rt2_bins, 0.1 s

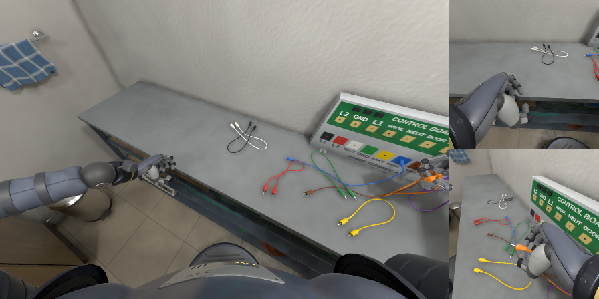R 310 -599 193, -14 53 -84, 96 27 0, 2, tips 18 35 106, 18 57 108, 7 46 62, -10 43 56, -22 42 51. L 411 182 90, -10 -56 -82, -98 18 0, 13, tips 17 -27 107, 17 -67 107, 7 -44 74, -10 -40 66, -22 -39 60. Base. Head -2 52. Camera 125 -3 595, 62 -2 -79, -3 -100 0

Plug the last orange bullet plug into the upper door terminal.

0 132 127 130 128 128 115 255 128 128 128 128 128 128 128 128 128 128 128 128 128 128 128 128 128 128 128 128 128 219 128 128 128 128 128 128 128 128 128 128 128 128 128 128 128 128 128 128 128 128
